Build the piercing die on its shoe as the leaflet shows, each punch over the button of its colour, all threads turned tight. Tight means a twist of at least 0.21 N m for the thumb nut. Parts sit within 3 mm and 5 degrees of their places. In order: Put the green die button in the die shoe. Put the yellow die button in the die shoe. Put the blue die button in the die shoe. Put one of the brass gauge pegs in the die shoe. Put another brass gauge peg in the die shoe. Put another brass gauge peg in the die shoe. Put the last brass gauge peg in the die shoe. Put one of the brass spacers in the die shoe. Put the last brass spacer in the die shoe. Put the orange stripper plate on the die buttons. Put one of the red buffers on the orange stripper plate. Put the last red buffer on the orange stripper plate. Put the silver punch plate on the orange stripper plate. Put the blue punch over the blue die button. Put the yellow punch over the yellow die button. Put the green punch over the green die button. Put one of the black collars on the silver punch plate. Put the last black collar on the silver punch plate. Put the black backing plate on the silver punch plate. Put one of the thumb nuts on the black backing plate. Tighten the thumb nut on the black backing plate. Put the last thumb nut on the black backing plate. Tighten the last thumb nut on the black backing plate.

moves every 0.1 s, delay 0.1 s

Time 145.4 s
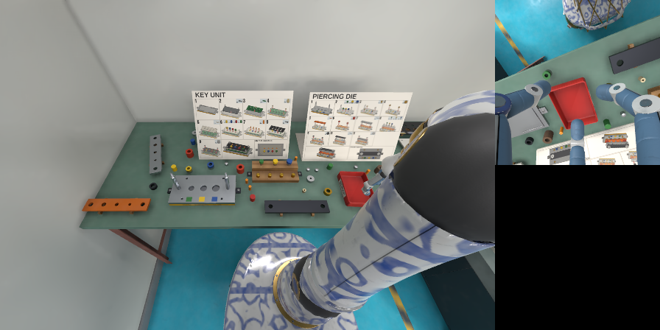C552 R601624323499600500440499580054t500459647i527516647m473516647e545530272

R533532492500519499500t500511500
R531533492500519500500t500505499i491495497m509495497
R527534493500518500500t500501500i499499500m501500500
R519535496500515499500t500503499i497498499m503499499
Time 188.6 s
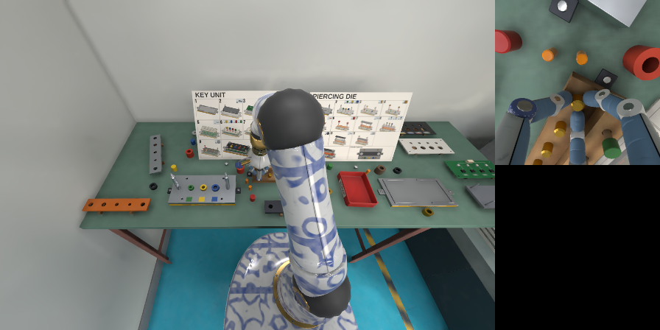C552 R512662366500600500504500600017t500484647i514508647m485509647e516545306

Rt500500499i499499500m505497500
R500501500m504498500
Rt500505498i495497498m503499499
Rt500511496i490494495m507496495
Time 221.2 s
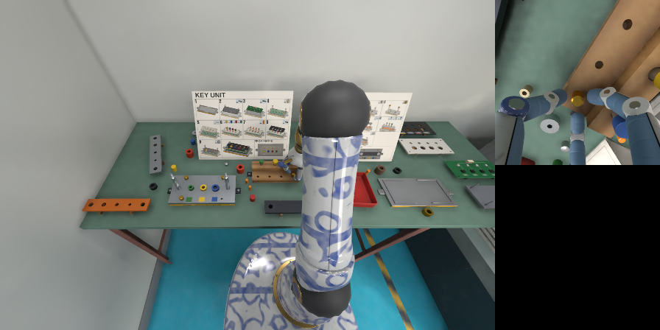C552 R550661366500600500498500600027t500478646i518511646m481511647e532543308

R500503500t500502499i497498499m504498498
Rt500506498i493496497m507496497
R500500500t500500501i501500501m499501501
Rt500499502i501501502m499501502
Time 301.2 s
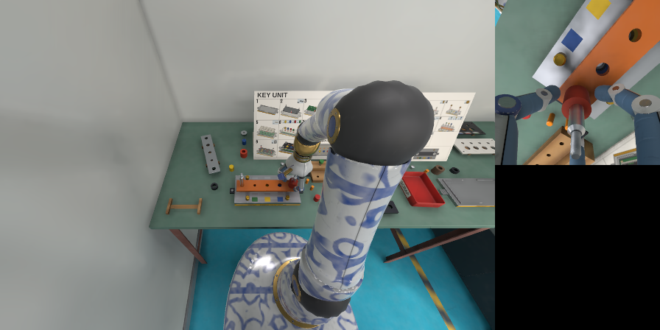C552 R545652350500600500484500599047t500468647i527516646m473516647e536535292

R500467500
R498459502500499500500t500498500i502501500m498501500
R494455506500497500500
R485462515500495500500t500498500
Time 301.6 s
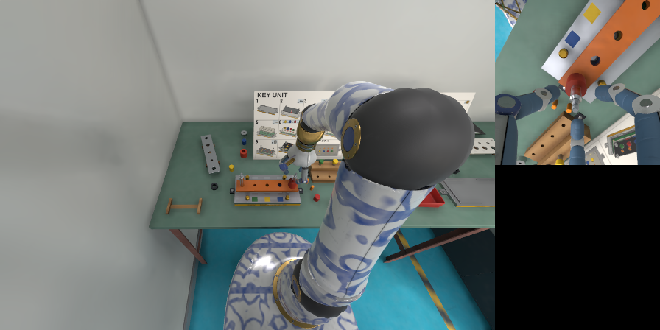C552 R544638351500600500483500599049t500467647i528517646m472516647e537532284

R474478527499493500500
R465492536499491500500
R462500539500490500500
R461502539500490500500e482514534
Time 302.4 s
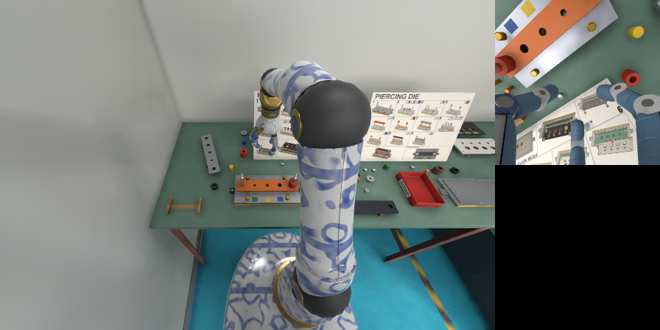C552 R517631379500600499459501591052t500466647i529517646m471517647e528540301

R462504539501490500500
R464507538501491500500
R465511536501491500500
R473523527501491501500
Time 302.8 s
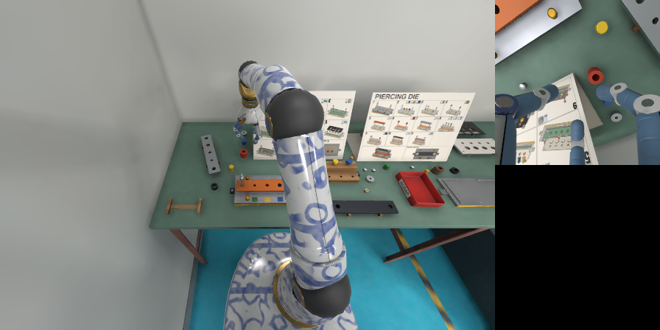C552 R502633394500600499447501585052t500466647i529517646m471517647e520551316

R486539514501493501500
R497546504501496501500
R501544500
R501535500
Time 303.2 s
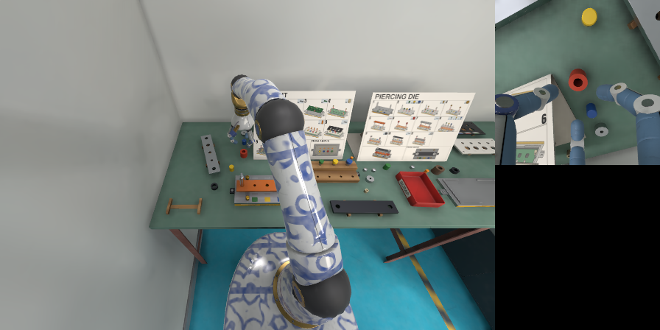C552 R496649400500600499440501580052t500466647i529517646m471517647e517561324

R501525499
R500513500
R500506499
hold
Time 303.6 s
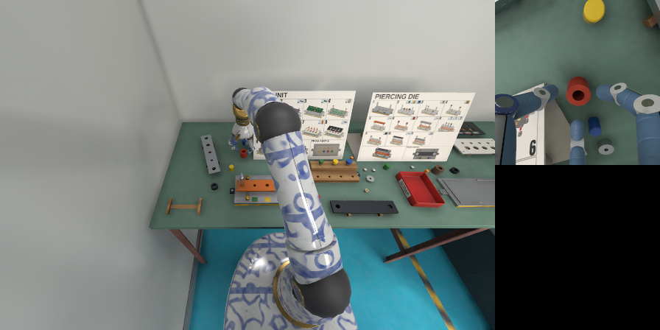C552 R496658400500600500440500580052t500466647i529517646m471517647e516564327

hold
hold
R500505501
R500511501t500503500i498499500m503498500
R500514500m503498499
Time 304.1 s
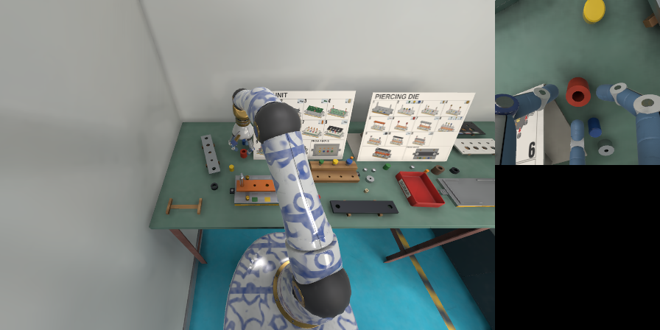C552 R496659400500600500440500580052t500466647i529517646m471517647e516564327

R500513500t500510497i488493496m513493495
R500510500t500502500i498498500m502499500
R500508500t500507498i493496498m508496498
Rt500497501i503502502m496502502
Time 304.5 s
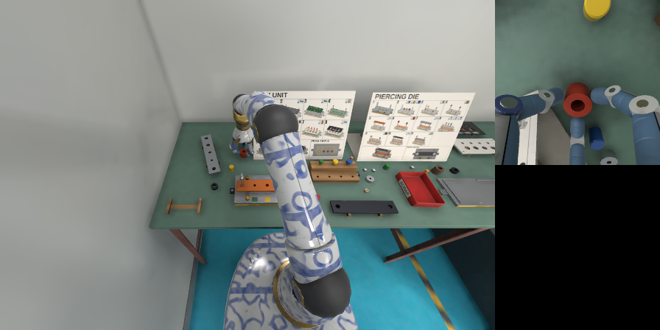C552 R496664400500600500440500580036t500473645i522513645m479512644e516567329

hold
Rt500499502i501501502m499501502
Rt500503501i497498501m503499501
Rt500504500m504498500
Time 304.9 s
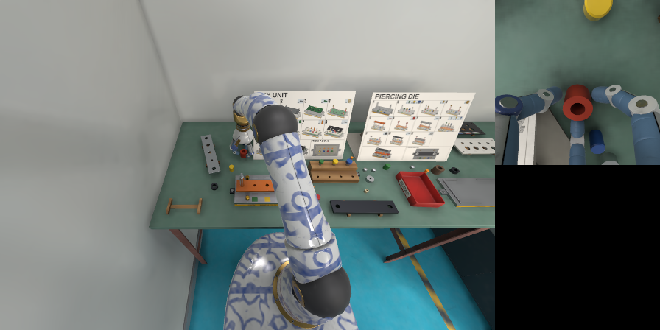C552 R496665400500600500440500580040t500471646i524514646m476514646e515567329

Rt500505500i495497500m504497500
Rt500505500i495497500m504497500
Rt500505500i495497500m504497500
Rt500504498i494496497m506497497
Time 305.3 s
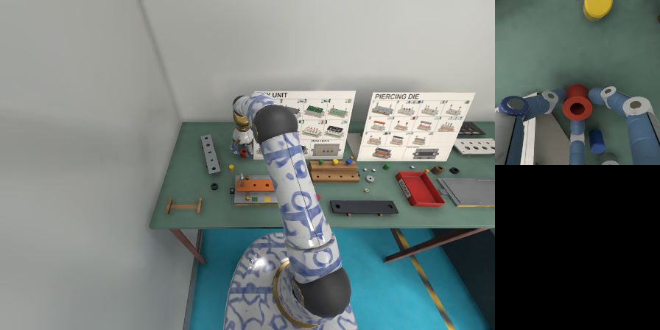C552 R496665400500600500440500580030t500477647i520512647m480511647e515567329

Rt500512494i483490491m516491491
Rt500520489i474485483m525486484
Rt500522488i472484481m526485482
Rt500521489m526485483
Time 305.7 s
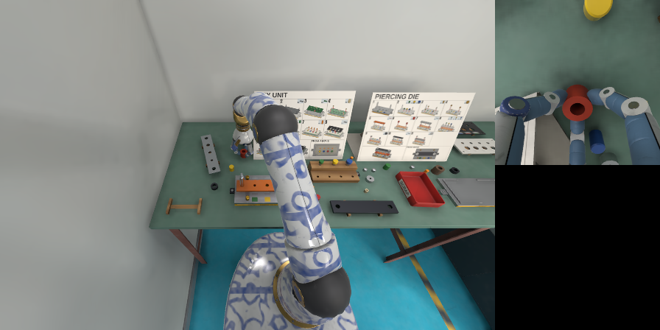C552 R496665400500600500440500580026t500479646i518511647m482510646e515567329

hold
Rm526486484
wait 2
R500496500
R500491500
R500480500
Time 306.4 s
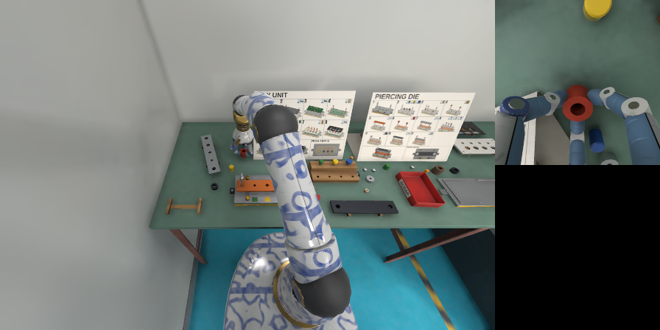C552 R496664400500600500440500580026t500479646i518511646m482510646e516567329

R500470498
R500462490
R500460479
R500463468
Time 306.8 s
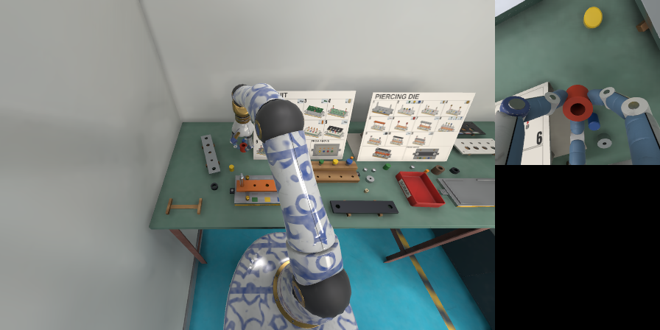C552 R496651397500600500440499580026t500479646i518511646m482510646e517561325

R500469461
R500473456
R500475455
R500475455
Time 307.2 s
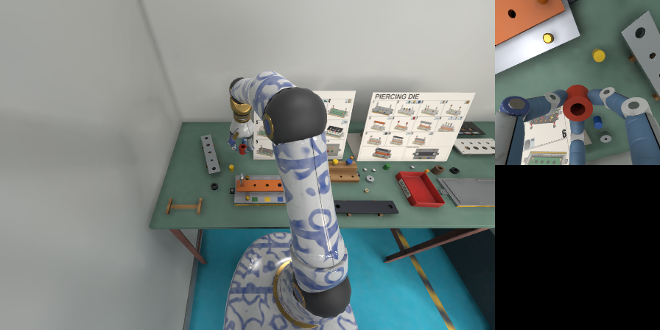C552 R496638381499600501440499580026t500479646i518511646m482510646e519547310

R499475455
R499476454
R500479454
R500488460
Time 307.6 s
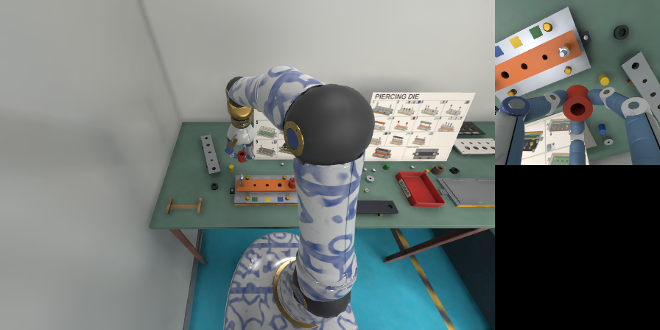C552 R495628362499600501440499580026t500479646i518511646m482510646e524537294

R500498467
R500507481
R500511493
R500509499
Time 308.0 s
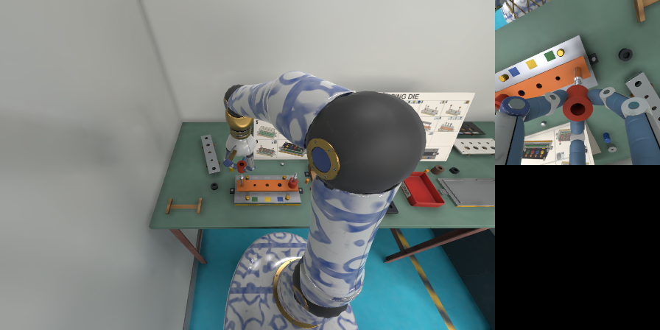C552 R495628351500600501440499580026t500479646i518511646m482510646e528533283

hold
R500500500
hold
hold
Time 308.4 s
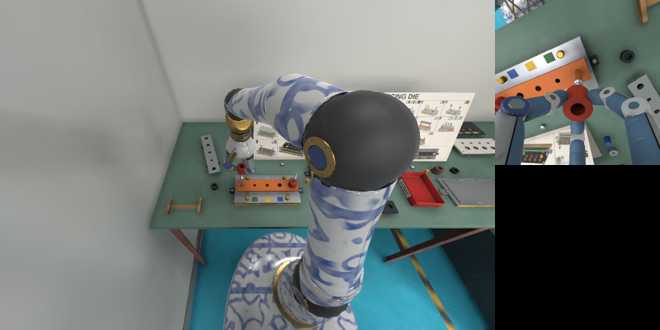C552 R495630351500600500440500580026t500479646i518511646m482510646e527533284

hold
R499505499
R498512498
R498515498t500520490i473483481m526487484
R500514499
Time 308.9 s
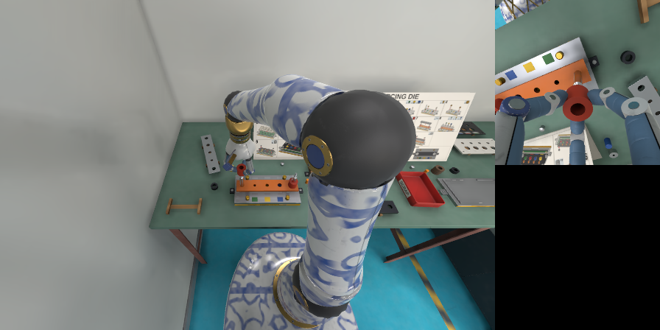C552 R495632350500600500440500580026t500479646i518511646m482510646e527533285

R500512500
R500512500
R500515500
R501518500
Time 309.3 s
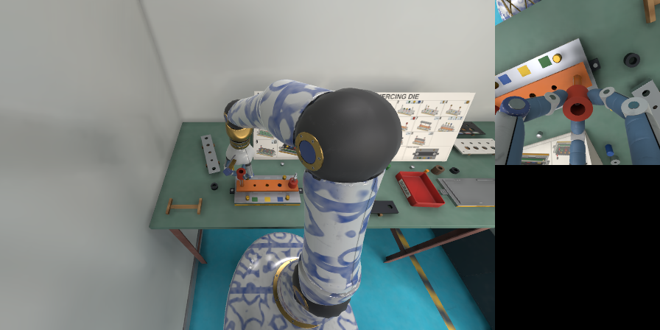C552 R495638350500600500440500580026t500479646i519511646m483510646e525534287

R500520500
R500520500
R500521499
R500520500
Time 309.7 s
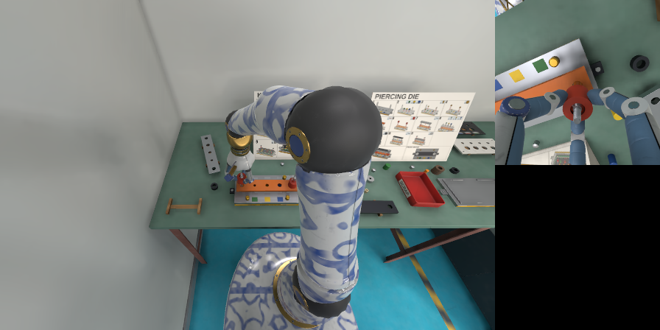C552 R495646350500600500440500580026t500479646i518511646m483510646e523536291

R500515500
R500510500
R500505499
hold
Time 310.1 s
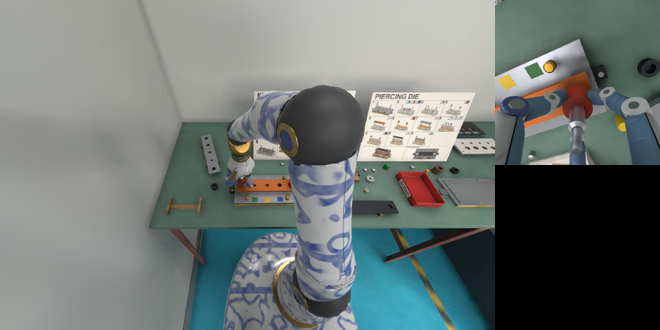C552 R495653350500600500440500580026t500479646i518511646m483510646e522537294

hold
Rt500515493i478487487m520490489
Rt500505498i492495497m507496497
Rt500499500i501500500m499500500
Rt500499500i501500500m499501500
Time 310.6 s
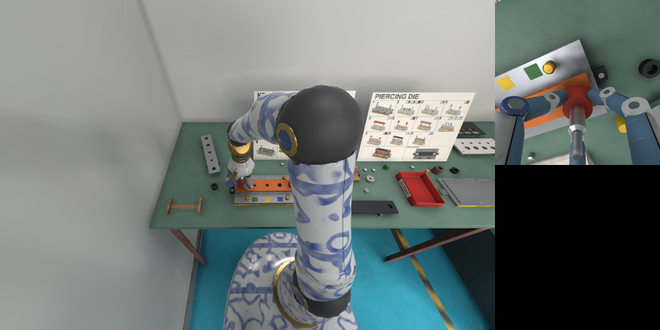C552 R495653350500600500440500580028t500478646i519511647m482511646e522537294

Rt500499500i501501500m499501500
Rt500498500i502501500m499501500
Rt500494500i506503500m495503500
Rt500492500i507504500m493504500
Rt500494500
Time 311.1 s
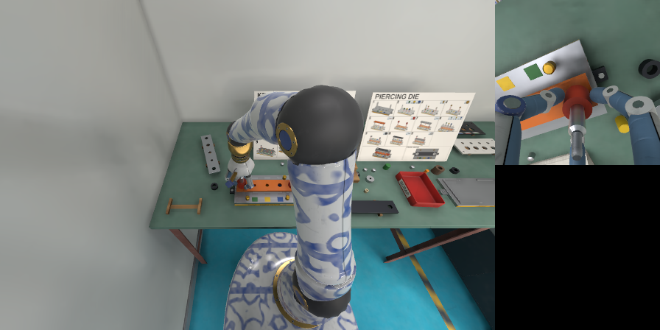C552 R495653350500600500440500580038t500473646i523514647m477513646e522537294

hold
R500498500
R500492500
R500483500
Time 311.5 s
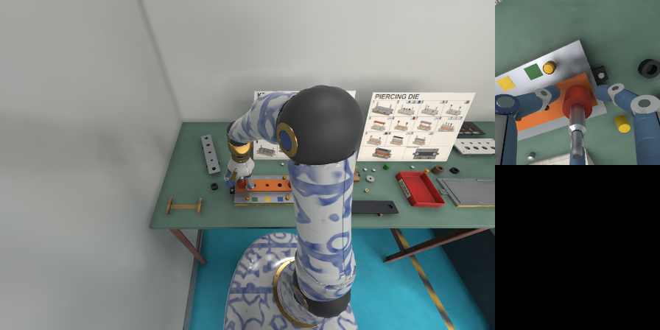C552 R495653350500600500440500580047t500468646i528516647m473516646e522537294

R500470500
R500460501500499500500t500497501i503502500m497502501
R497457504500495500500t500491501i508504500m492505501
R493460508499491500500t500486500i512507499m488507500
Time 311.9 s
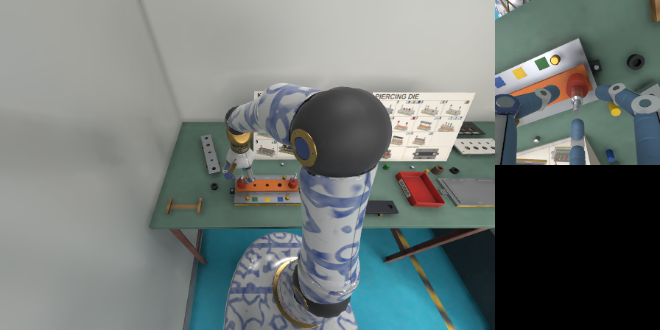C552 R495639350500600500439499579051t500466647i529517647m471517647e525535289

R485475517499486500500t500484500i514508500m485508500
R478491526500482500500e485510520
R475505529500481499500t500494500
R475510529500481500500
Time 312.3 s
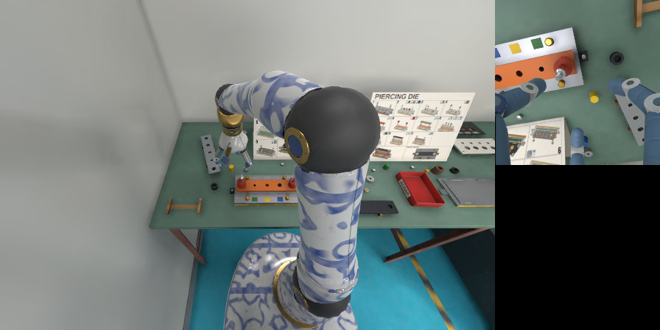C552 R488631358500600500423500564084t500450647i543525647m456525647e523535290

R476513528500480500500
R476515528500480501500
R475517528501480501500
R476517527501481501500
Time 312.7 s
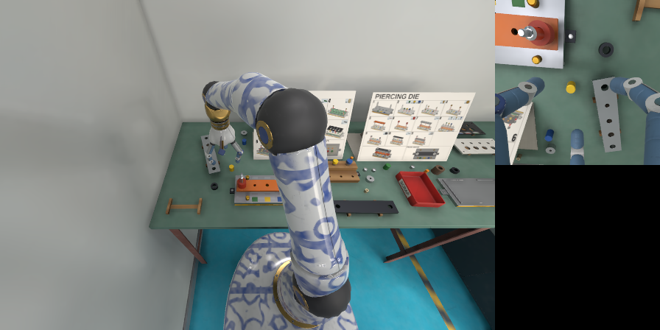C552 R478636370500600499408501540087t500448647i544526647m455526647e516543303

R477518527501481500500
R477518527501480500500
R477518527501480501500
R477518527500480501500
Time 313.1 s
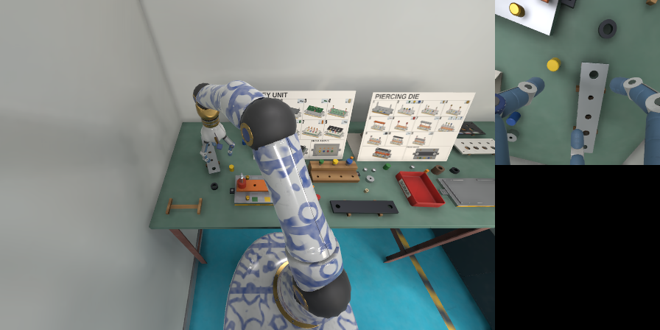C552 R468644381501600499401501512087t500448647i544526647m455526647e510554315

R477519527500481500500
R477518526501481500500
R480516523501483501500
R483513520501486501500
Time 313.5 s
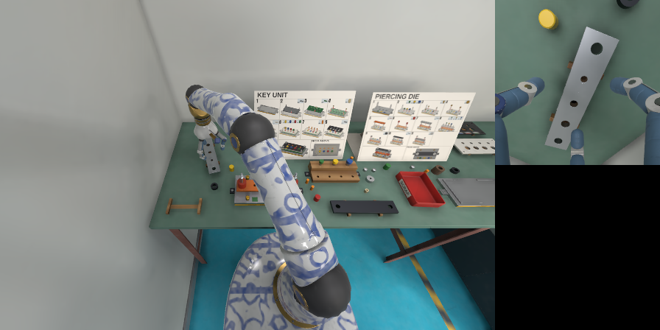C552 R459651392501600499401501485087t500448647i544526647m455526647e504570325

R487510515501490501500
R491507510501493500500
R496503504500496500500
hold
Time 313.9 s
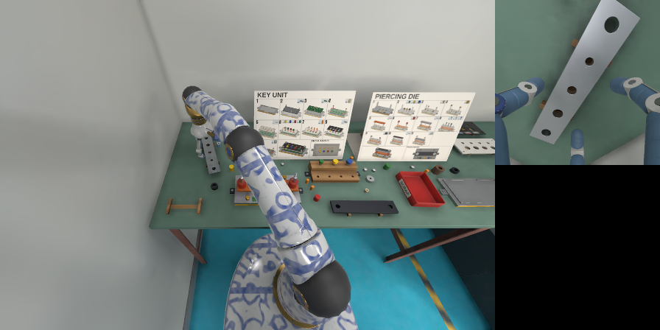C552 R454655398501600500404500471087t500448647i544526647m455526647e499583331

hold
hold
R499506500
R499512500
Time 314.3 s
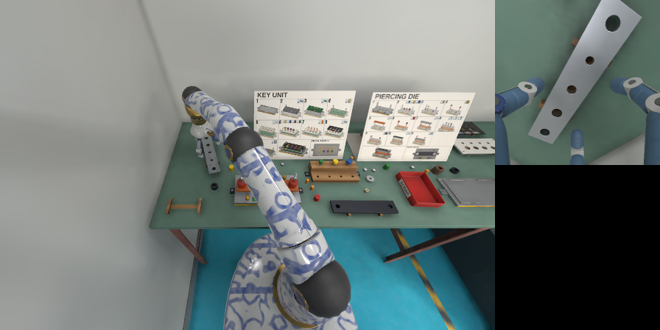C552 R454655398500600499404500471087t500448647i544526647m455526647e499584331

R498517501
R498517501
R499515500
R500513500
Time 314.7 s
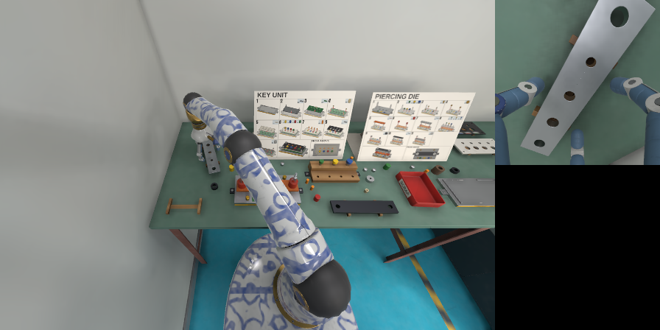C552 R453662398500600499404500471087t500448647i544526647m455526647e498587332

R501509500
R500506500
R500502500
hold
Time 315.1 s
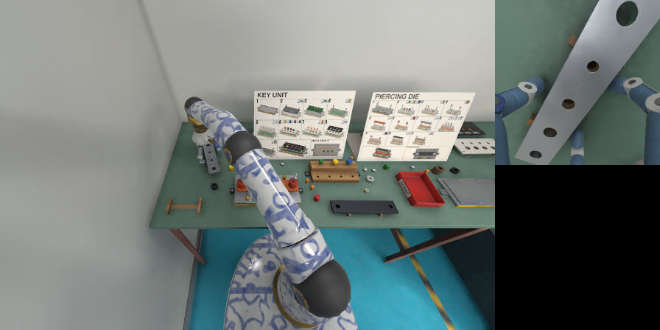C552 R453666398500600499404500471087t500448647i544526647m455526647e498589332

Rt500503500i498499500m502499500
Rt500508500i493496500m507496500
Rt500512500i490494500m510494500
Rt500512500i490494500m510494500
Ri489494500m511494500
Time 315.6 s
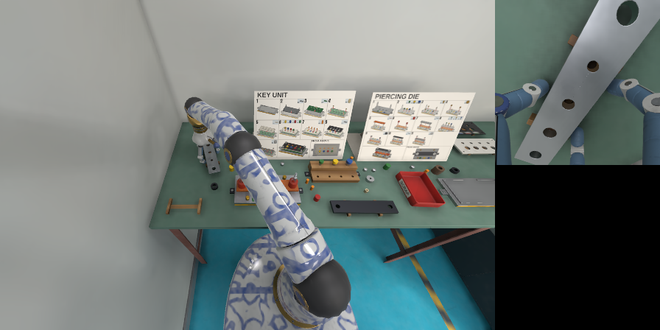C552 R453666398500600499404500471073t500456647i539522647m461522647e498589332

Rt500499499i489493499m501500499
Rt500506498i495496498m505496498
Rt500517496i488490495m514490495
Rt500526493i477485489m525485490
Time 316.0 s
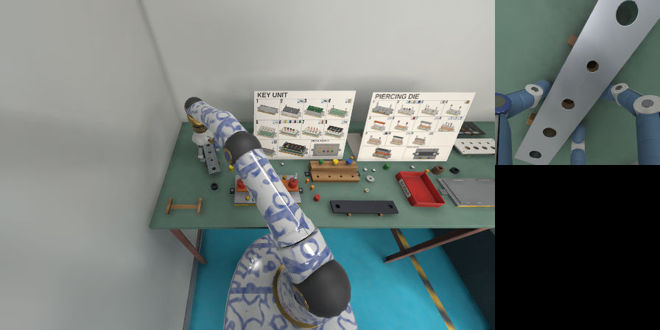C552 R453666398500600499404500471062t500456647i530519647m467520646e498589332

Rt500527492i475483487m525484489
Rt500527491i482483489m517484491
Ri491483493m508484494
Rt500527492i494482495m506483495
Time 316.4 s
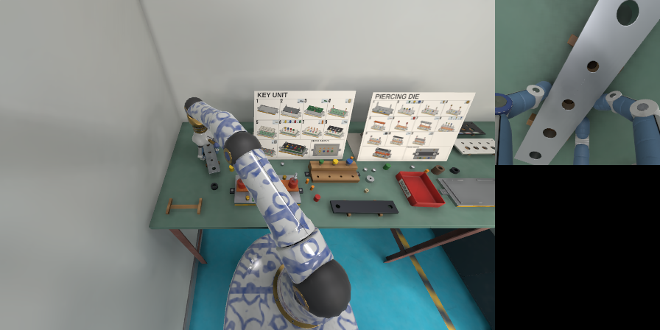C552 R453666398501600500404500471045t500458647i517518643m482518643e498589332

hold
Ri495481495m505482495
hold
R500495500i495480494m504481495
R501489500
R501476500501501500500t500527491i497480494m503481495
R502464498501503500500
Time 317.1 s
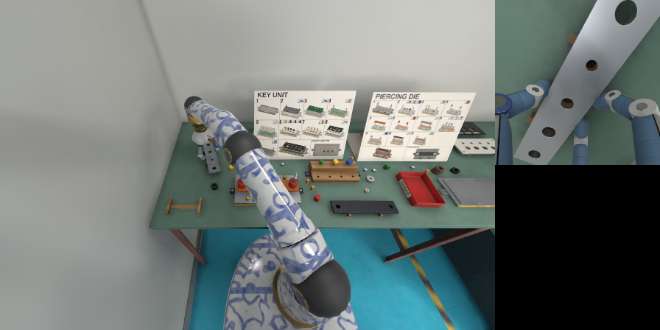C552 R453664398500600499404500471046t500457647i518517643m481517643e498588332

R508464493500510500500i498480495m502482496
R515466490500516500500
R521472486500519500500i487487492m513487492
R524477484500520500500
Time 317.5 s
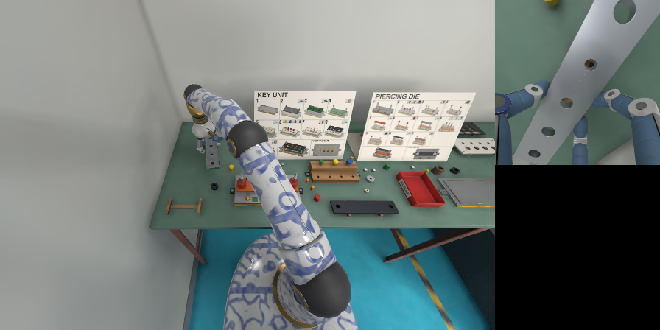C552 R457651395500600500401500487046t500456647i518516644m481516644e501578329

R525483483500520499500
R526484483500519499500
R526485482500519499500
R526485482500520499500
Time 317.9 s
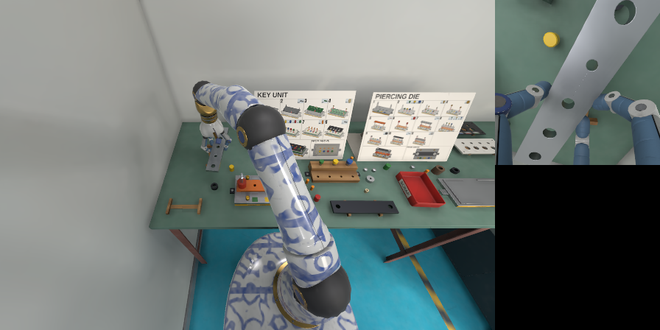C552 R467645388499600500401499516044t500458646i516517643m483518643e508563322

R526486482499520499500t500527492i490484492m510484492
R526486482499520500500
R527485483500519500500
R526485483500519499500
